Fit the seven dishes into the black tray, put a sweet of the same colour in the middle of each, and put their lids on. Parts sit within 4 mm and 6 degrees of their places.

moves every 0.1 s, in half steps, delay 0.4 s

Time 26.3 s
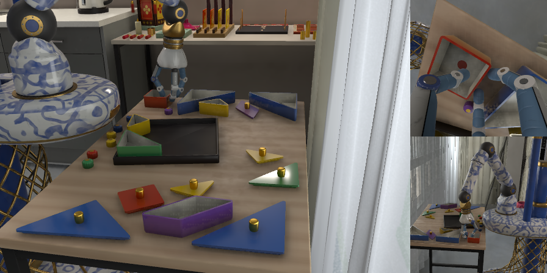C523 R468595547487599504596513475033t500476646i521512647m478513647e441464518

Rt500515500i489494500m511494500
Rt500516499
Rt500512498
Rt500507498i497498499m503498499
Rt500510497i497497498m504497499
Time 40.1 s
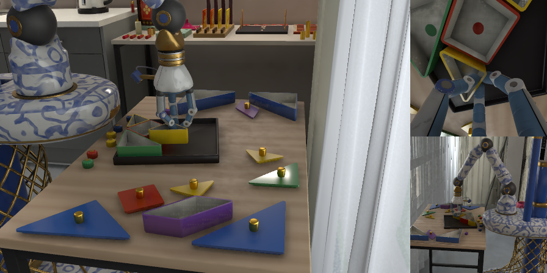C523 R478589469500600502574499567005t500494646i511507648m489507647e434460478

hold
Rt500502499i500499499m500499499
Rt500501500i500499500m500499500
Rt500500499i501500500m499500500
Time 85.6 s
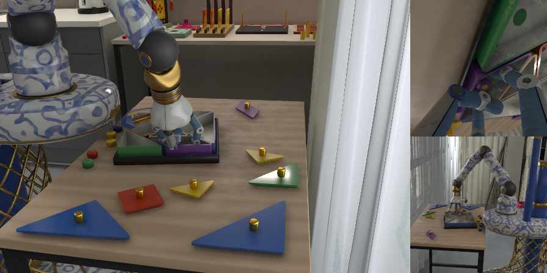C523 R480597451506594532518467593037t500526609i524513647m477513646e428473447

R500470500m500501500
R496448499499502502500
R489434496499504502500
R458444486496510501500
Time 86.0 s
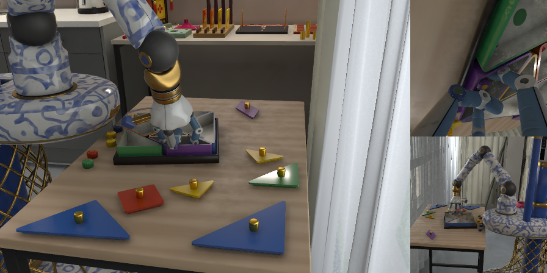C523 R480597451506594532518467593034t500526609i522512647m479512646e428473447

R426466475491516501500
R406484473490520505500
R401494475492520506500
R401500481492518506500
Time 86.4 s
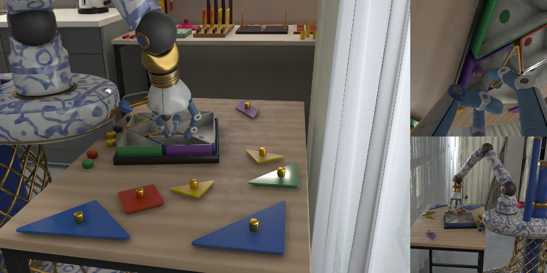C523 R479587451506595532519468593034t500526609i522512647m479512646e424467452

R399502487492518506500
R399506493492518506500
R399512498492516506500
R413520502494514506500
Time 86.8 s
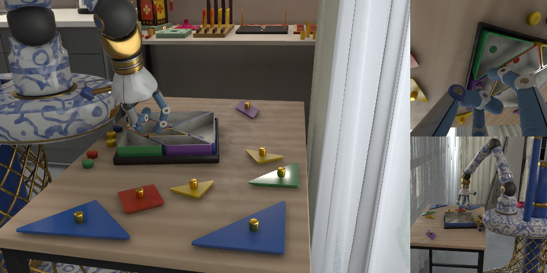C523 R461582445509597524532474591034t500526609i522512647m479513646e413458459

R429528504494512504500
R455532502
R478528501499502502500
R494516500
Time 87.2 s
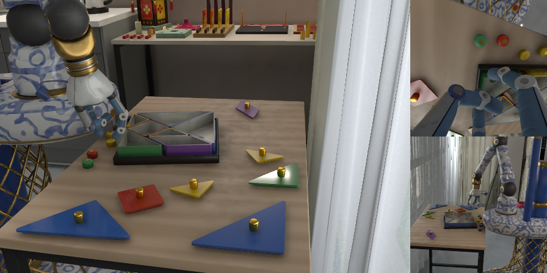C523 R442583443509598518543480588034t500526609i522512647m479513646e404454465

R497506501499500502500
R500500500
hold
hold
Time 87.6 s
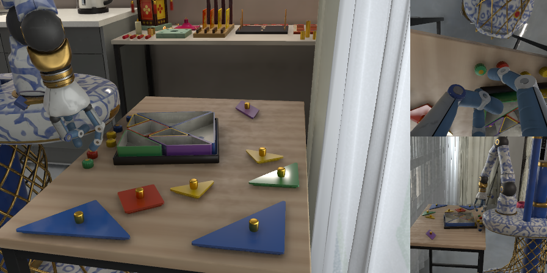C523 R429590443508599514550484585034t500526609i522512647m479513646e402454463

hold
R502510501
R502520501
R502528501500502500500
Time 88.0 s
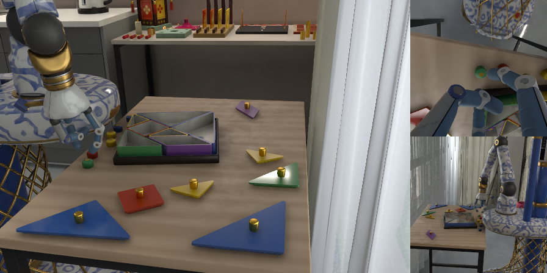C523 R428590443507599514550484585034t500526609i522512647m479513646e402455462

R500532500
R500528500
R500520500
R500510500
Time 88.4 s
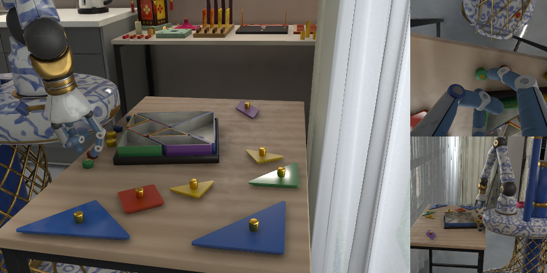C523 R429593444507599514550484585034t500526609i522512647m479513646e403456460

hold
hold
Ri495497500m504497500
hold
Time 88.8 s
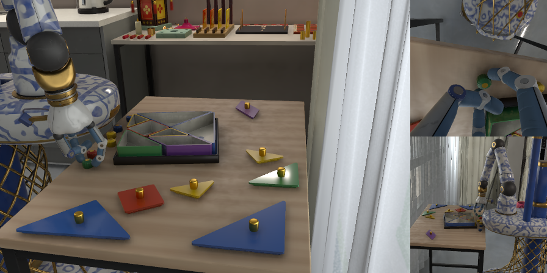C523 R429599444507599514551484585034t500526609i522512647m479513646e405459454

hold
Rm503498500
Ri496499499m504498500
Ri495499498m506498499
Ri493499497m507498498
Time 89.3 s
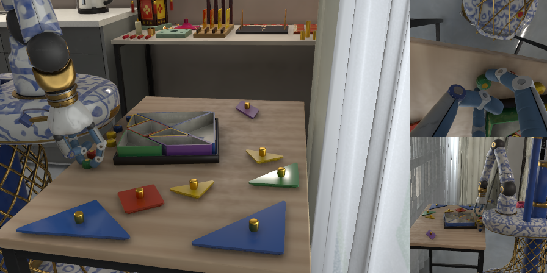C523 R429599443507599514551485585030t500526609i518510647m481510647e405460454

Ri492499497m508499498
Rm508500497
Ri491500496m508500496
hold
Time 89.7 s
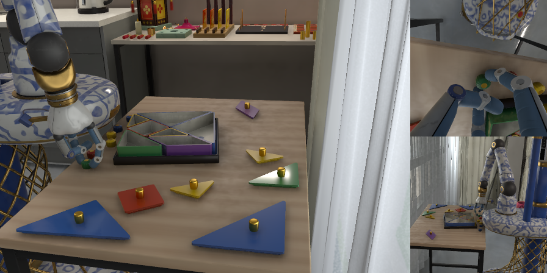C523 R429599443507599514551485585028t500526609i518509647m483509647e405460454

hold
R502484501
R506466500
R522448497500504500500
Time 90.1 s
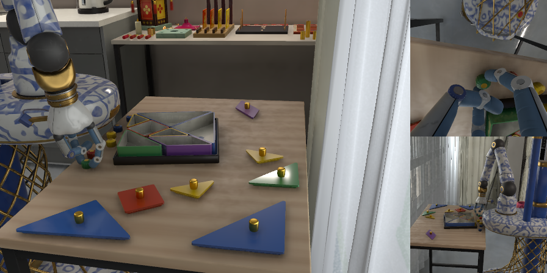C523 R429599443507599514551485585028t500526609i517510646m483509647e405460454

R544440494500510500500
R574452500500518500500
R593470512500522500500
R585488535500526500500
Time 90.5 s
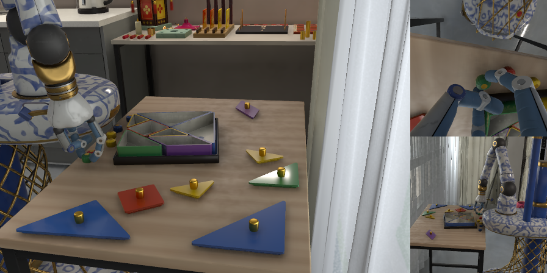C523 R430594443507599513551485585028t500526609i517510646m483509646e404458457

R566498554501526498500
R539504553501520498500
R519508538501512498500
R508506520501506498500
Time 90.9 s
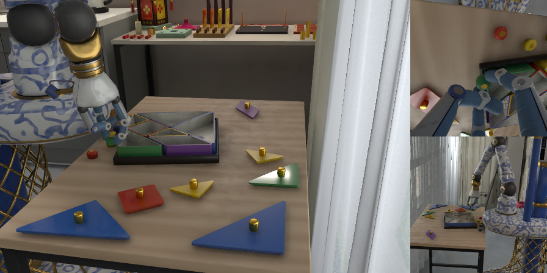C523 R446585445508599512562486577028t500526609i517510646m483509646e408454466

R502502507
hold
hold
R498514499502500501500
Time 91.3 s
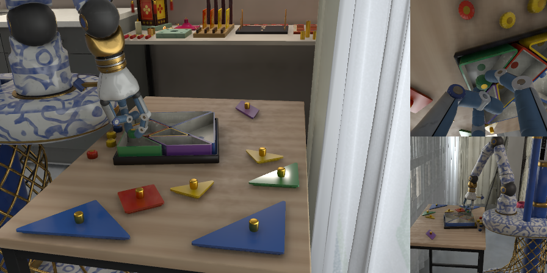C523 R453586454510599510571486568028t500526609i517510646m483509646e413453470

R498528499
R499536497
R500538500
R499532502
R500522500
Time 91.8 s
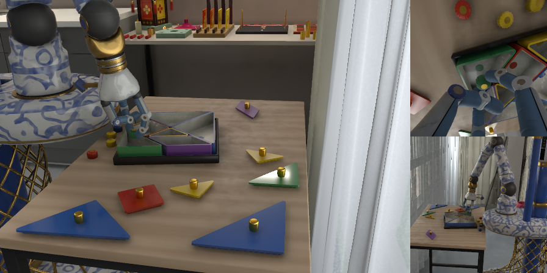C523 R453587455510599511572485568028t500526609i517510646m483509646e414454469

hold
R500502500
hold
hold
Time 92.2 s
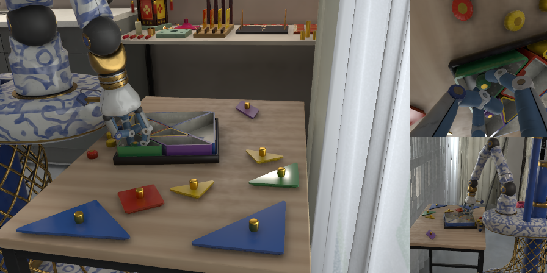C523 R453595455510599511572485568028t500526609i517510646m483509646e418458463

Ri504502500m496502500
Ri507504500m493504500
Ri509505500m491505500
Ri505503500m495503500
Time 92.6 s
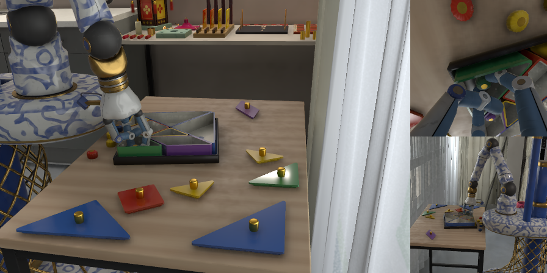C523 R453596455510599511572485568028t500526609i517510646m483509646e419459462

Ri500500501m500501500
Ri497498500m503499500
Ri497498500
hold
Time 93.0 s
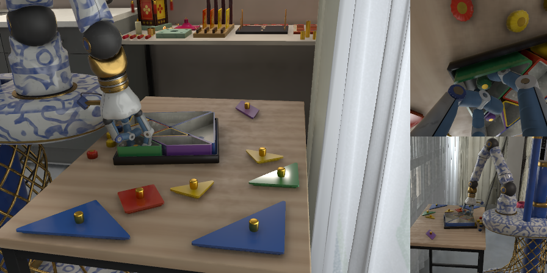C523 R453596455510599511572485568036t500526609i522513646m477512646e419459462

Ri499499500
hold
hold
R500486500
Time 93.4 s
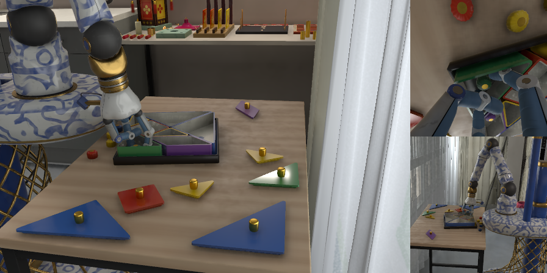C523 R453596455510599511572485568037t500526609i523513646m477513646e419459462

R501468498
R504448493
R516438484501498498500
R537452460503496497500
R556472432506492496500
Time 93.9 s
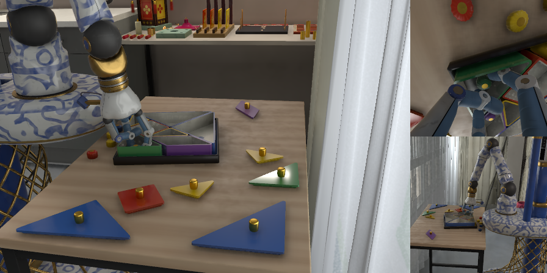C523 R453595455510599511572485568035t500526609i521512646m478512646e418458462

R563486418508490494500e523528451
R551492416507488492500
R514496427510484491500
R472498444512482489500
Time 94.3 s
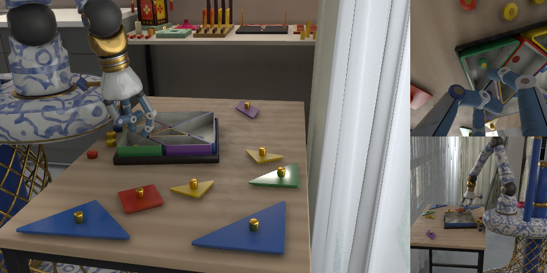C523 R457584451511599512571484568035t500526609i521512646m478512646e413454468

R437502485510484489500
R415504526507488492500
R409506550506490496500
R411510557506490496500
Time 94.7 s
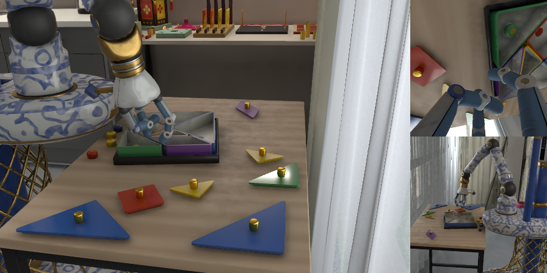C523 R467582434514597520563475574035t500526609i521512646m478512646e416461457

R416514562507492498500
R420516564507494498500
R427520560504494499500
R438524553504494499500
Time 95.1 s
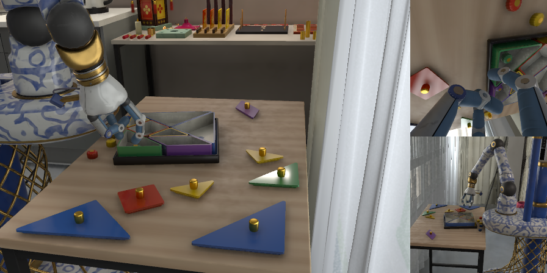C523 R451583436518594527554467578035t500526609i521512646m478512646e405459455

R460526537
R478526520502498501500
R493516508
hold
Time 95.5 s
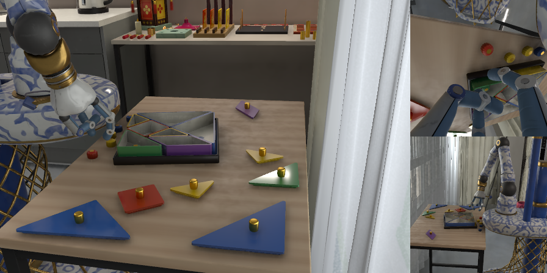C523 R434586450519593532549463579035t500526609i521512646m478512646e397456459

R500500500
hold
hold
R500508500
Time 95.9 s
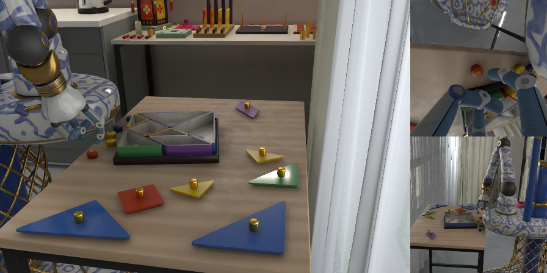C523 R428591455519592534547461579035t500526609i521512646m478512646e395457456

R502520501
R503530499
R503532499
R500528500501500498500
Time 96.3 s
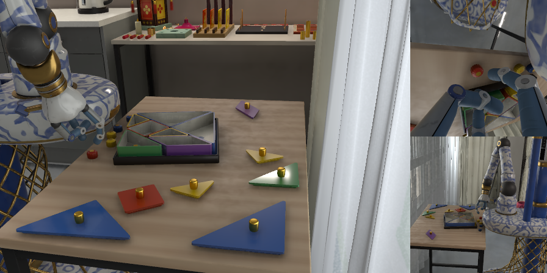C523 R428591455519592534547461579035t500526609i521512646m478512646e395457456

R500520500
hold
hold
hold
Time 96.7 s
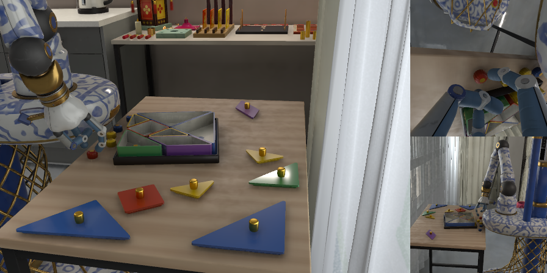C523 R428597455519592534547461579035t500526609i521512646m478512646e396462449

Ri495497500m505497500
hold
hold
Ri498499500m503499500
